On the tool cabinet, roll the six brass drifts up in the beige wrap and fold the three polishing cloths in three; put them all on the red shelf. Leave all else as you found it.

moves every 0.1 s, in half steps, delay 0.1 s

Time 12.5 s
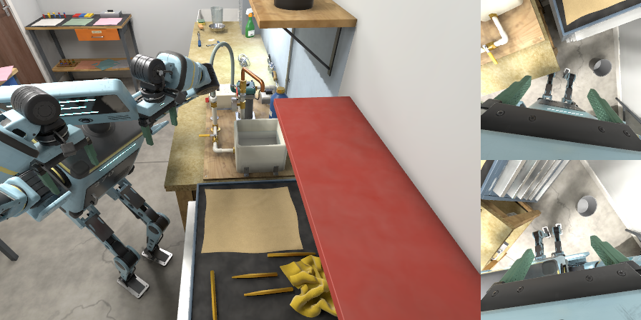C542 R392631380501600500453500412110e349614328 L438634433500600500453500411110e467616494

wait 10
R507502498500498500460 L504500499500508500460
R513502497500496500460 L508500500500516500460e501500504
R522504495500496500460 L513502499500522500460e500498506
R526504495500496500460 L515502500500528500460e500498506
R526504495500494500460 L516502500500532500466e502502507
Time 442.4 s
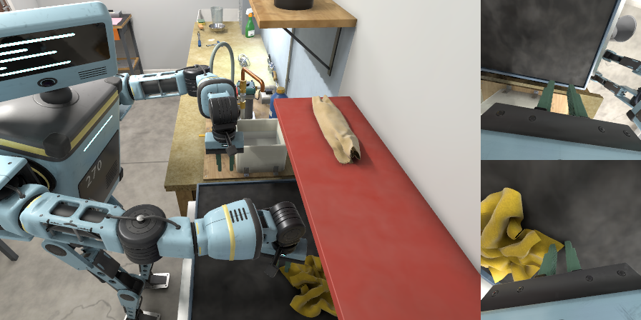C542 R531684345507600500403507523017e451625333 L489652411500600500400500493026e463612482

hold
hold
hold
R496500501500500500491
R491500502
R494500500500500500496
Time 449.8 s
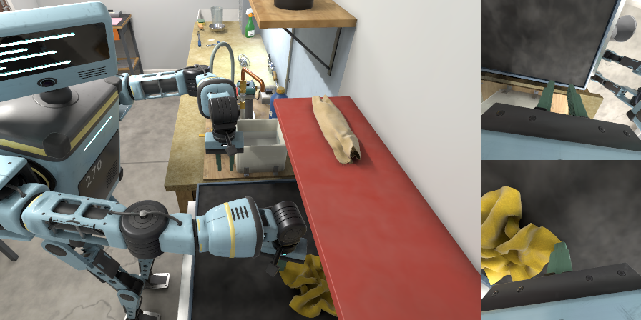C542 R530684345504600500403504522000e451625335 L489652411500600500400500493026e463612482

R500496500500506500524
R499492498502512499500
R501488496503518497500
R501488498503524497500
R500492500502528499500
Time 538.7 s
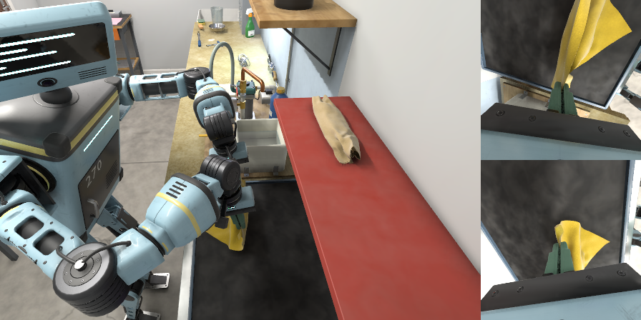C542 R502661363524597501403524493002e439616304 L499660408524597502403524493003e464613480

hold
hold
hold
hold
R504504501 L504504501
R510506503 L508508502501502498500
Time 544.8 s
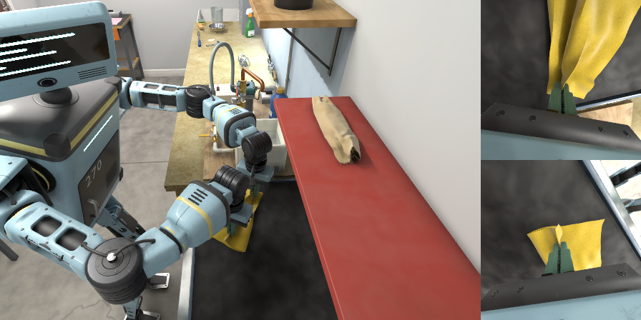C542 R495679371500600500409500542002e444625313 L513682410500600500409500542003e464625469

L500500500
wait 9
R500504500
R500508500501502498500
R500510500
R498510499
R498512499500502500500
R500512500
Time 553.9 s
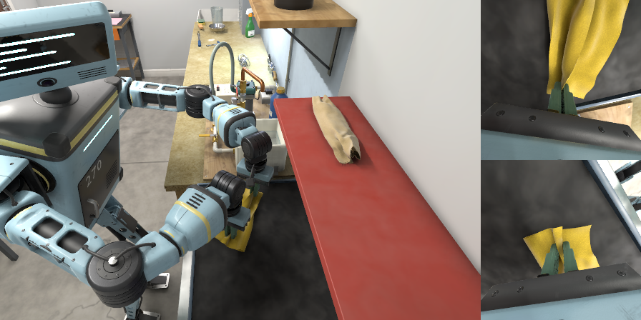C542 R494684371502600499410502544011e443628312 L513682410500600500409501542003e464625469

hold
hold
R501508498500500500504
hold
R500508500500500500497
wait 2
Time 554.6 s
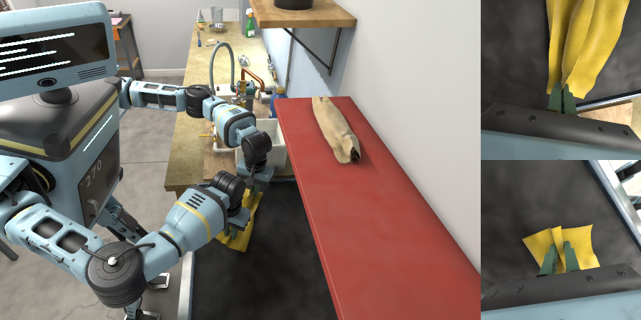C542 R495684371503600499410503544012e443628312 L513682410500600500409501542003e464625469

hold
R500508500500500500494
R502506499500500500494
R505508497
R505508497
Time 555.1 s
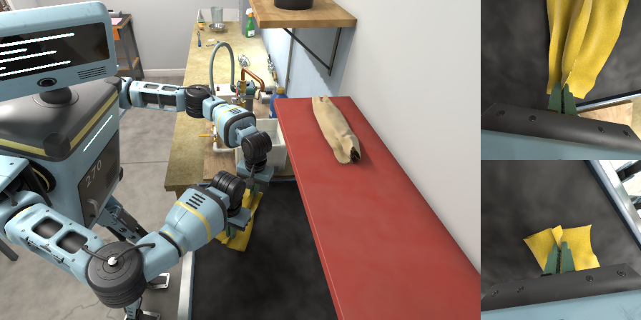C542 R495684371503600499410503544005e443628312 L513682410500600500409501542003e464625469

hold
R501506498
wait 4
R500504500 L500498500
R501500498500498500500
R499496498 L501496498501498498500
R498492499500498500500 L501496498
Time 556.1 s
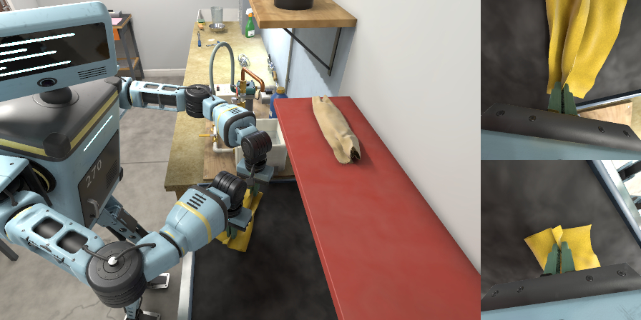C542 R495684370503600500410503543005e443628312 L513681410501600500409501542003e464625470

R500488500500496500500 L498494499501500498500
R500488500 L498496499501500498500
R500488500500498500500 L501496498501498498500
R498490499500498500500 L501496498501498498500
R498494499
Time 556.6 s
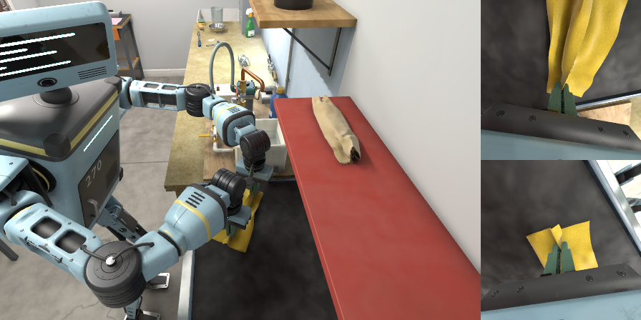C542 R495681370503600500409503541005e443626311 L513680410503600500409502541003e464624470

R500496500
L500500500
hold
hold
hold
R498494499501498498500 L498494499499500498500
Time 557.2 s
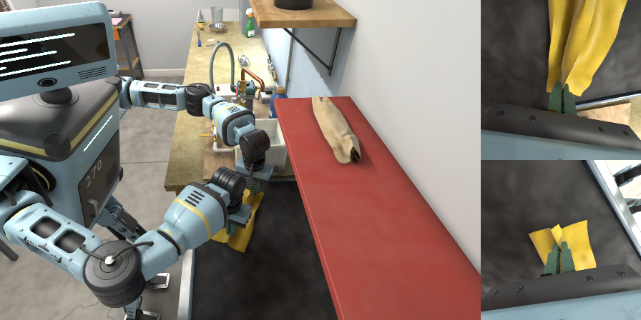C542 R495680370503600500409503541005e443626311 L513679410503600500409503541003e464624470

R499486498499498496500 L496488499497498495500
R501478496497498495500 L494480500497498495500
R501474496495496495500 L492478498495498495500
R502472494496496493500 L494474498495496495500
R500472494496494493500 L492472498495496495500
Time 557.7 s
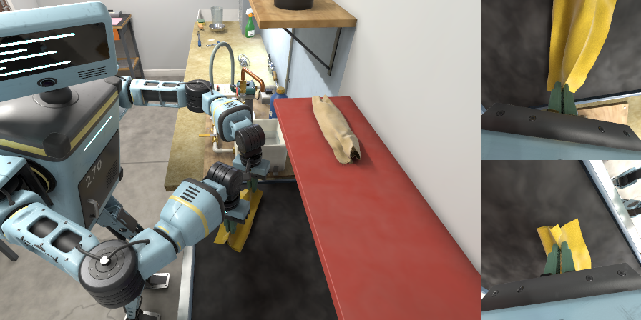C542 R495674369508600497408509538005e443623310 L512674410508600497408509538003e464622475

R500472492498494493500 L491472496498494493500
R500470492498494493500 L491472496498494491500
R501472490496492493500 L489472495496492491500
R501474490496492493500 L489474495496492493500
R501474490498492491500 L489474495498492493500
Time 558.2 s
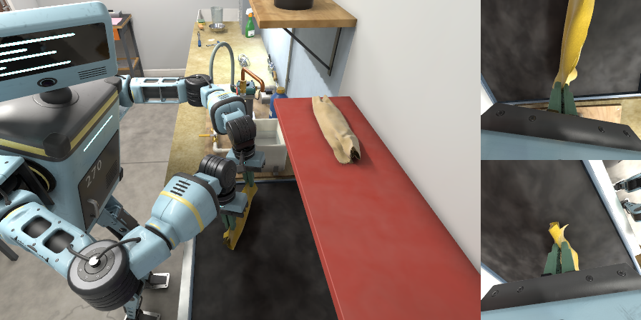C542 R495667367515599495406516531004e441619307 L509667408516599495407517532003e464619479

R501474490498490491500 L487474493498492493500
R501474488498490493500 L486474492498490493500e498480508
R501474488498490493500 L486476492498490491500
R500476485498490491500 L486476490498490491500
R500478485498490491500 L484478490498490493500
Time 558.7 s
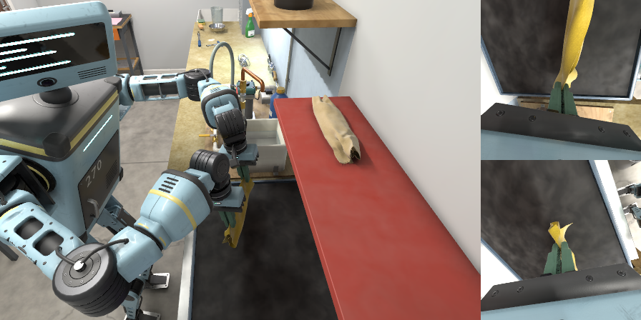C542 R495660364524597495406524522004e438615303 L505660406524597495406524523003e464614480

R500478485498490493500 L485476488498488493500
R500478484498488493500 L484478490498488491500
R500478484500488494500 L482480489500488492500
R502480484500488492500 L483480487500488494500
R502484486500490494500 L485482486500490494500
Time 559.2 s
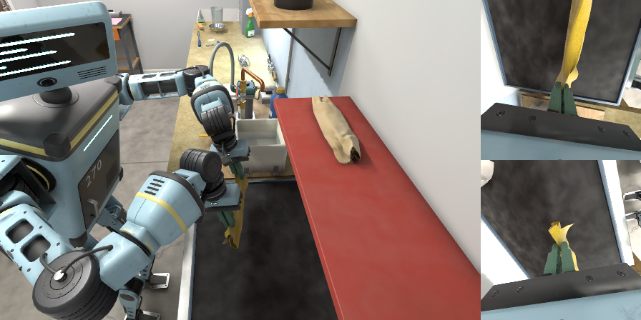C542 R495654359531595496406531512004e434613298 L501654403531595497406531512003e463611479

R501486490499492496500 L487486488499492496500
R500488492499494496500 L489490493499494496500
R502492494499494496500 L493492496499496498500
hold
L500500500500498500500
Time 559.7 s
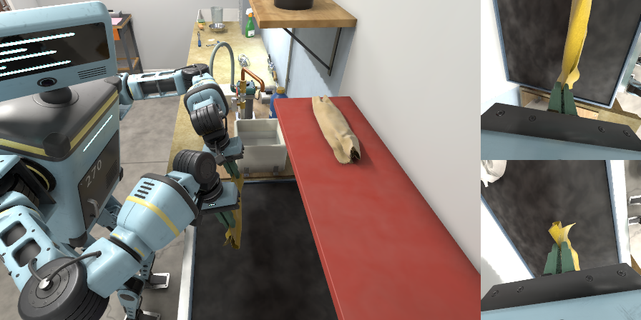C542 R495651357535594498406535506004e433613296 L498651401534594497406535507003e463609477

hold
L500500500
hold
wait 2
R497488495501500496500 L497486497499500496500
R494472492500498492500 L492472492499498489500
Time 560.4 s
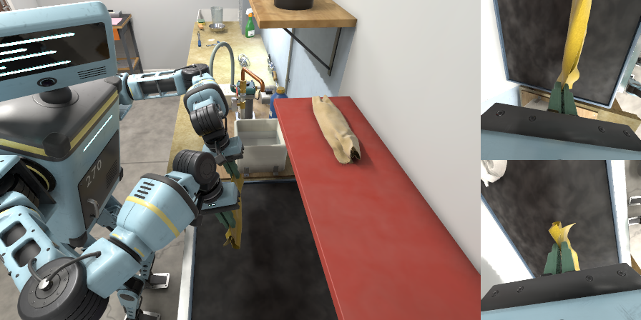C542 R495650357536593498407536506004e432613295 L498650401535593498407536506003e463608477

R493456488500496485500 L489456489498496485500
R493450486499496481500 L487450486499496481500e494464490
R494444484499496481500 L487444486499496479500e491456485
R496442484499496479500 L490442485499496479500
R498438485500496477500 L491436485499496479500
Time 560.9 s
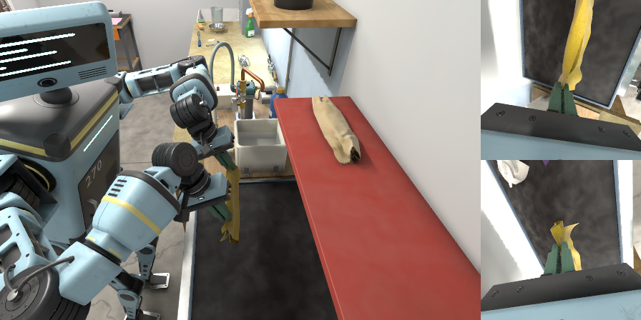C542 R494636353551586499414551503004e426608290 L495636397552586498414552503003e461599474

R500438485499496479500 L491438485499496479500
R502436486499496479500e475478483 L493436486500496477500
R502436484500496477500 L495438486500496477500
R502438486500496477500 L495436486500496477500
R504436486500496477500 L495436486502496478500
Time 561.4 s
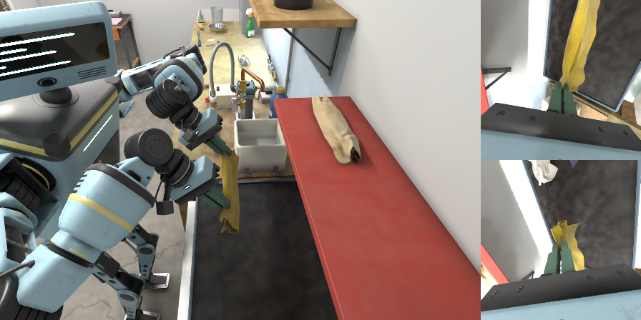C542 R494619349568574501426568499004e420604285 L493619393568573500427568500003e458589470

R506434487500496477500 L497434487500494477500
R507434487502496478500 L501434488500494477500
R511436490502496478500 L504434491502496478500e479462484
R515436490502496478500 L506436491502498478500e478462488
R519436493501496480500 L512436493500496477500e480468489
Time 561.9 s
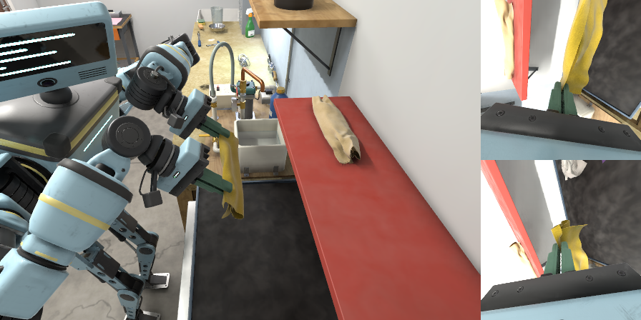C542 R496601346581558505442582498004e415602283 L493601390582558504442582498003e453579465

R522436494501496480500 L519436493499496479500e481472485
R528440495501498480500 L522440494501496480500
R533442494501498480500 L526442495501498480500
R536442495501496480500 L530442496501498480500
R539446494501496482500 L535446495503496482500
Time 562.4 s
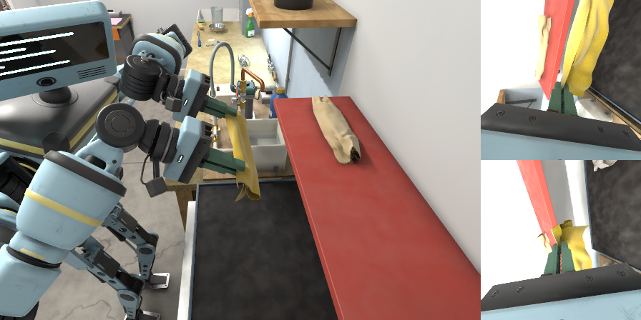C542 R504584345591542508459591497004e416599284 L500584389591541507459591496003e448573461

R547456494500498484500 L541456494503496482500
R553466495502498484500 L549466494500498484500
R559482497502496486500e519504513 L555478496500498485500
R563492496501498488500e519504513 L559490497501498488500
R563498496500498492500 L561498497502498492500e502510486
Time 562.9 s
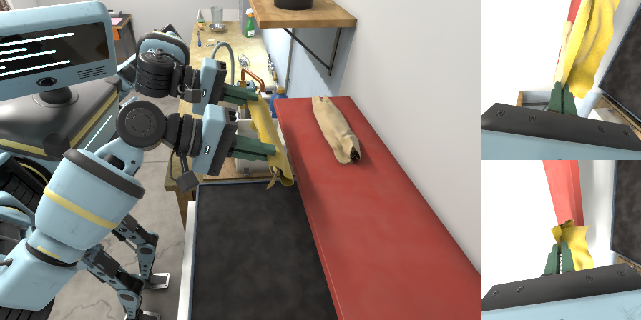C542 R519577343595529511471596497004e421600287 L513576388595528510472596497003e448574456

R563496498502498492500 L561498497502498494500
R562498500 L558496499500500494500
R564508500501500496500 L560506499
R564502502 L564500500501500498500
R560504501 L562502502501500498500
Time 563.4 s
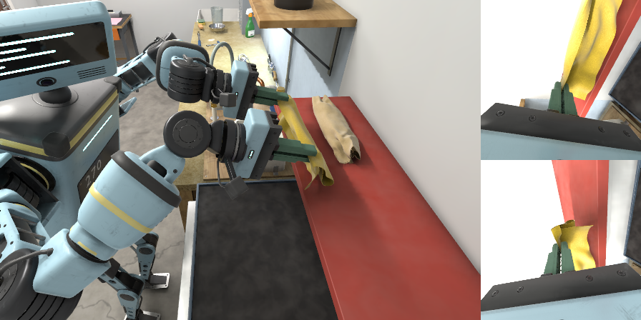C542 R536576343596525512475597498004e429600295 L530576387596525512475597497003e449579451

R551506501 L551506501
R543510503 L543512503
R532510502 L532512502
R522508502 L522510502
R510504501 L511504499
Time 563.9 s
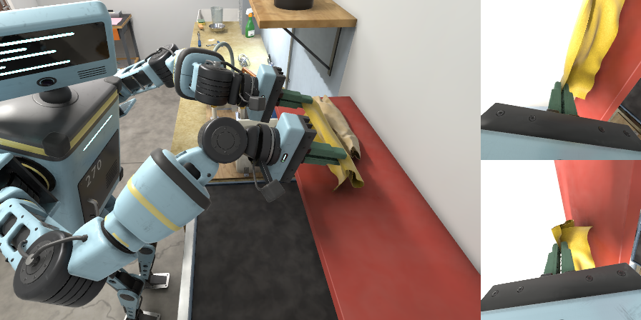C542 R547578344596525512475597498004e435601302 L541578388596524511476597497003e450584446

R502502501
hold
hold
hold
hold
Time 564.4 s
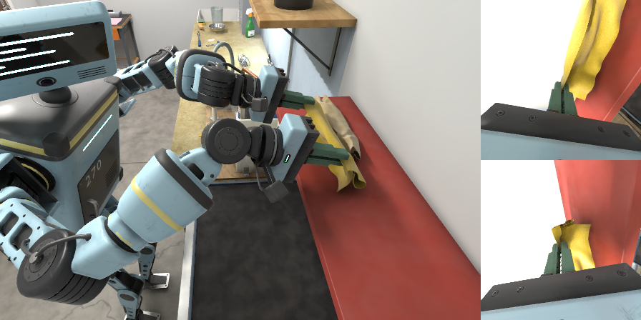C542 R547579344596525512475597498004e435601302 L541578388596524511476597497003e450584446

hold
hold
R498504499499500498500 L500506500
R498510499 L498512501
R496514499499500498500 L498518501501498498500
R493514502 L496520501
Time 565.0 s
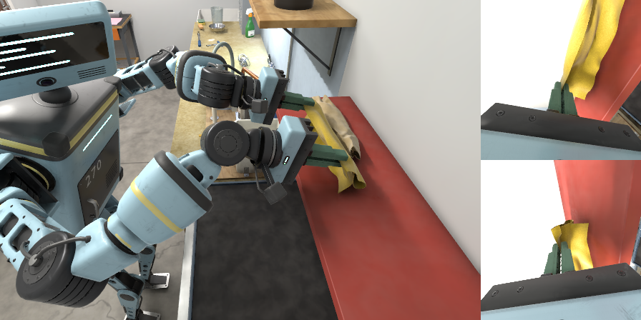C542 R547580344596524511477597497004e434602301 L541580388596524511476597497003e450585447

R487514501501498498500 L488518499501500498500
R482512499 L482512499e502492517
R480508497 L482508499
R484506500 L484504500
R488506499 L488504499
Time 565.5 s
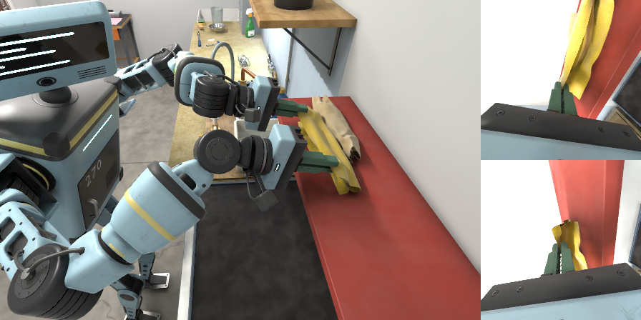C542 R543583344597522512478597497004e432605297 L537583388597522512478597497003e451584450

R492504500 L492502500
hold
L498500499
hold
hold
R494498500499502502500 L494500500499500502500
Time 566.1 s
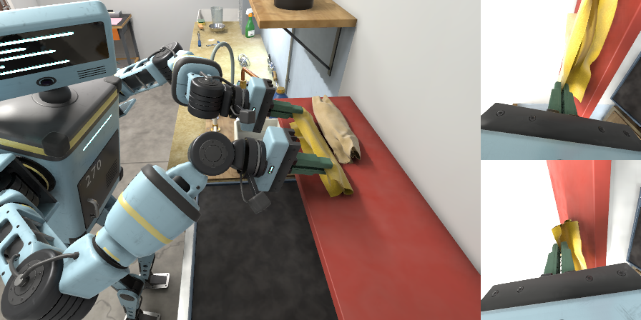C542 R541584344597523512478597497004e431605296 L536584388597523512478597497003e451583451

R485498500498502506500 L485498500498500506500
R477496502498500508500 L479496501498500508500
R472496503499500510500 L475496502499502510500
R470496502499502512500 L473496501499502510500
R470496504499502512500 L472498503499500512500
